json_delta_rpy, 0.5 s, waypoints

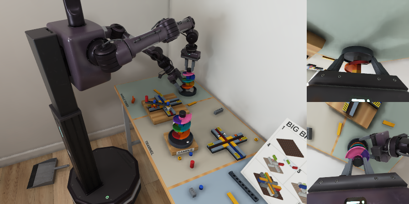R 643 -175 175, 0 0 -100, -29 96 0, 31. L 625 -143 36, 32 -56 -76, 87 50 0, 85. Base. Camera -289 -963 797, 50 63 -59, 77 -64 -2

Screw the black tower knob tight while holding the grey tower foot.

{"right": {"position": {"x": 0.7, "y": -0.4, "z": -0.8}, "rotation": {"roll": -0.1, "pitch": 0.1, "yaw": -50.3}, "grip": 0.42}, "left": {"position": {"x": -0.5, "y": 0.6, "z": -8.0}, "rotation": {"roll": 0.7, "pitch": 0.2, "yaw": 0.1}}}
